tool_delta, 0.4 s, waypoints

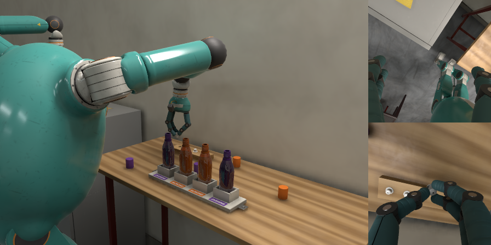R -26 389 1298, -7 100 4, -91 -8 41, 1, tips 0 -8 144, 12 11 147, -12 9 145. L -536 205 1443, -1 100 -1, 97 0 -25, 126, tips 0 75 145, 12 -74 147, -12 -74 147. Base. Camera 501, 0 26 97, 100 0 0

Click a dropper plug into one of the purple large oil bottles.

R624467421492501500499t500509496i500490496m500493497 L500500500500500500500 B500500500
